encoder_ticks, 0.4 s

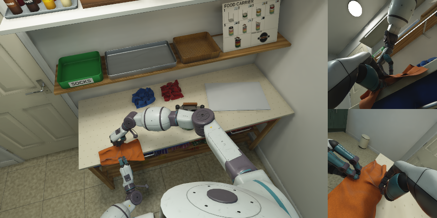R joints 89 3 -101 64 107 -40 -42, 688 279 842, -1 3 -100, 0 100 3, 0, tips 20 57 149, 29 68 153, 6 66 152. L joints 16 48 -52 106 -87 -70 122, 574 276 826, 91 15 -38, -37 -7 -93, 0, tips 20 -47 154, 27 -65 155, 6 -63 154. Torso joints 530. Base. Camera 58 113 2036, 56 -14 -81, -27 -96 -2
3062,2084,894,2772,3266,1598,1570,0,20,57,149,29,68,153,6,66,152,2225,2595,1453,3250,1056,1257,3435,0,20,-47,154,27,-65,155,6,-63,154,530,0,0,2048

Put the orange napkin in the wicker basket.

3067,2085,896,2776,3265,1593,1576,0,21,51,153,30,68,154,6,66,154,2224,2599,1456,3259,1060,1259,3430,0,25,-76,142,29,-43,146,7,-55,150,530,0,0,2048
